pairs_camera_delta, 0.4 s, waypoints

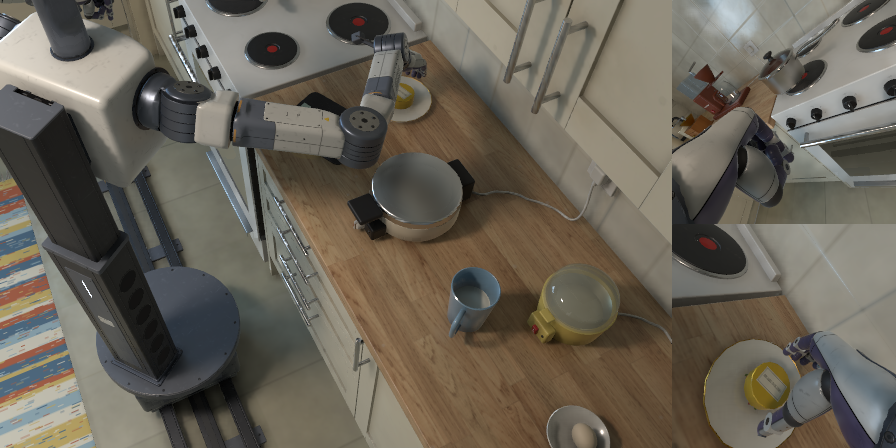R 169 -369 1748, -1 57 82, 54 -69 49, 93, tips 15 -7 124, 21 100 125, 3 101 125, -13 100 121, -27 97 106. L -624 -570 1830, 15 40 91, -63 74 -22, 0, tips 21 -44 80, 17 -48 125, 6 -43 74, -10 -40 66, -22 -38 60. Base. Camera 1291, 1 -57 -82

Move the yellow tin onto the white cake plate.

R: position x=-63 y=-10 z=-70 rotation rx=-0.1 ry=-0.1 rz=+0.0 grip=-1 thumb thumb_x=+0 thumb_y=+0 thumb_z=+0 index index_x=+0 index_y=+0 index_z=+0 middle middle_x=+0 middle_y=+0 middle_z=+0 ring ring_x=+0 ring_y=+1 ring_z=+0 little little_x=-1 little_y=+4 little_z=-2 | L: position x=+0 y=+0 z=+0 thumb thumb_x=+0 thumb_y=+0 thumb_z=+0 index index_x=+0 index_y=+0 index_z=+0 middle middle_x=+0 middle_y=+0 middle_z=+0 ring ring_x=+0 ring_y=+0 ring_z=+1 little little_x=+0 little_y=+0 little_z=+0 | base forward=+0 left=+0 turn_left=+0.0
